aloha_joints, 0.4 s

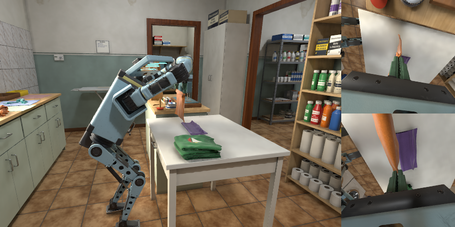R joints 154 21 -92 91 119 -106 -18, 464 -93 1099, -1 -14 -99, 100 0 -1, 3. L joints 149 35 -85 98 -61 100 -22, 466 135 1103, 0 -13 -99, 100 -1 0, 3. Torso joints 340. Base. Camera 30 -1446 1291, 23 94 -25, 97 -24 1
[2.606, 0.617, -1.481, 1.715, -1.065, 1.746, -0.384, 0.03, 2.689, 0.365, -1.605, 1.591, 2.070, -1.858, -0.320, 0.03, 0.340, 0.000, 0.000, 0.000]

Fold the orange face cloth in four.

[2.607, 0.619, -1.480, 1.718, -1.065, 1.747, -0.385, 0.00, 2.691, 0.364, -1.605, 1.593, 2.068, -1.858, -0.317, 0.02, 0.340, -0.064, 0.001, 0.000]
